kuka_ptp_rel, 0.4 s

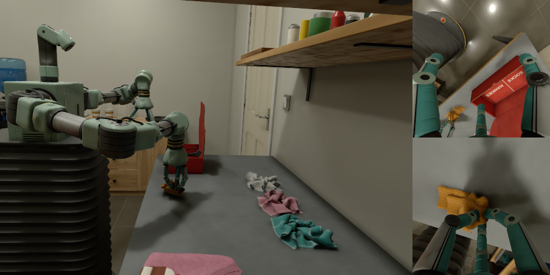R joints 80 33 -83 98 -130 105 -47, 516 -132 53, 3 10 -99, -20 -97 -10, 8, tips 0 -10 148, 11 7 147, -9 7 149. L joints 86 70 -62 131 -129 141 84, 338 331 199, 0 0 -100, 26 97 0, 142, tips 0 82 147, 71 -41 147, -71 -41 147. Torso joints 308. Base. Camera 526 -1142 443, 9 98 -20, 100 -9 4

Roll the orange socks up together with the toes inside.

R: PTP_REL {A1 7.16, A2 -9.77, A3 -9.76, A4 -5.93, A5 -1.45, A6 8.71, A7 -4.33}
R: GRIP(0.0)
